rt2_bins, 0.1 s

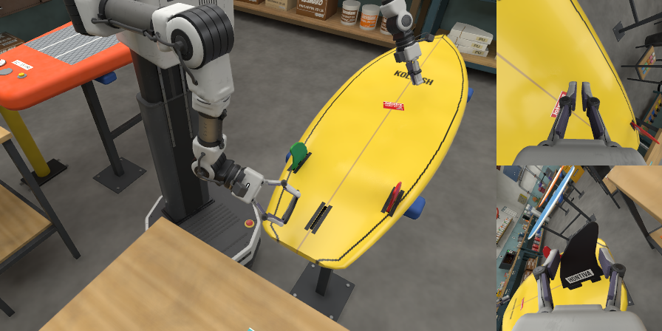R 621 -116 108, 85 40 -35, 6 -72 -69, 67. L 509 691 80, 55 6 -83, 75 -46 47, 9. Camera 975 -548 773, -55 48 -69, 67 74 -1

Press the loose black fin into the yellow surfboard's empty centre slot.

0 129 140 121 120 109 126 103 120 134 119 135 132 143 254
